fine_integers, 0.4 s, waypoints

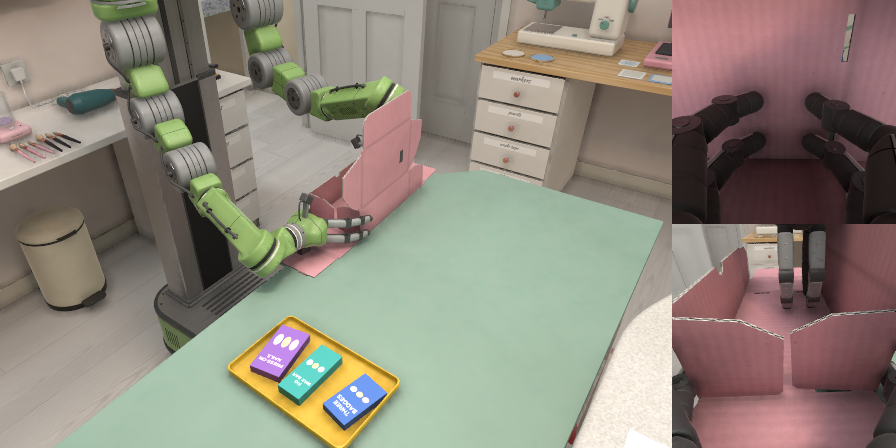R 558 -78 836, 0 99 -17, 100 1 0, 126, tips 18 -80 141, 18 83 140, -18 81 140, -18 -77 144. L 580 79 818, 1 0 -100, -1 100 0, 31, tips 19 23 146, 18 -24 147, -18 -23 147, -18 23 147. Base. Camera 1199 -887 1517, -51 64 -57, 79 61 -3
55814,-7807,83567,-13276,-13372,-11227,12610,1833,-8009,14065,1842,8342,14046,-1842,8135,14014,-1842,-7712,14355,57959,7948,81766,-135,31350,-77,3052,1876,2293,14612,1842,-2359,14655,-1842,-2254,14655,-1842,2313,14654,0,0,0

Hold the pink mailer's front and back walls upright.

55863,-7671,83513,-13254,-13404,-11199,12610,1833,-7319,14306,1842,6884,14691,-1842,6079,14744,-1842,-5068,15051,57774,7824,81833,-109,31350,-37,4591,1876,2993,14612,1842,-3612,14749,-1842,-3104,14654,-1842,3063,14651,0,5,1
